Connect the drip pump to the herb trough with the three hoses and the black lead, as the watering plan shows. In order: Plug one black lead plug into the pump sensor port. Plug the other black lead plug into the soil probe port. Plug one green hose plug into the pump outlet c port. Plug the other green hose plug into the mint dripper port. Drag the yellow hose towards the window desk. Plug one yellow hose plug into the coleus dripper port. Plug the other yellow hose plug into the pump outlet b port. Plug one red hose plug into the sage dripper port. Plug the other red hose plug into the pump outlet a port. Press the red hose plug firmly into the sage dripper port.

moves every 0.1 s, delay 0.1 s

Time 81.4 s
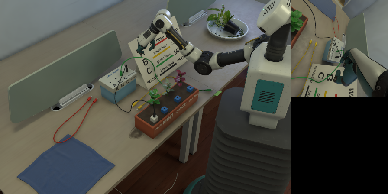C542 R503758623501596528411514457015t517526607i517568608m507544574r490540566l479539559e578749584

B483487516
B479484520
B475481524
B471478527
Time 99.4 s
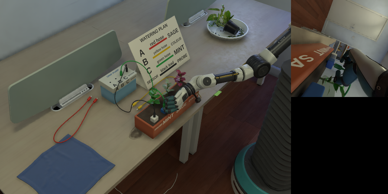C542 R522789550405531507492498400017t517525606i517569608m506544573r490539564l479539558e646756587

Rt500504500i500495500l500500501
hold
R502499499t500504500i500495500
Ri500495500
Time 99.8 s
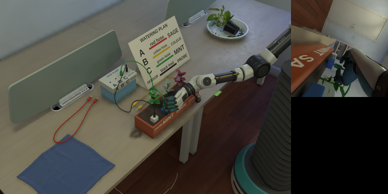C542 R522789550405531507492498400011t517528606i517565608m506544574r490540566l479539560e646756587

Ri500495500
Rt500497500i501495500
Ri501495500
Ri501495500
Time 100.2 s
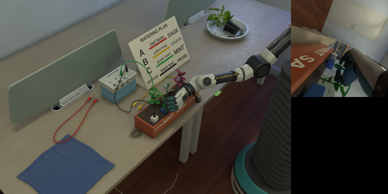C542 R522790550405531507492498400009t517528606i518560608m506544574r490540566l479539560e646756587

Ri500495500
Ri500495500
Ri500495500
Rt501506498i501496497m500500499r500500499l500500499
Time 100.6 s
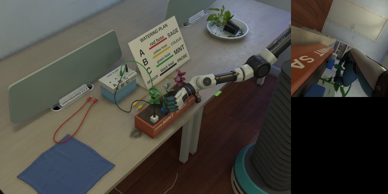C542 R522790550405531507492498400008t517526606i519555609m506544574r490540566l479539560e646756587

Rt502515494i503489491m500500497r500500497l500500497
Rt502522490i504483486l501500497
Rt502520489i505481485m500500497r500500497
Rt502521488i505478483m500500497r500500497l501501498
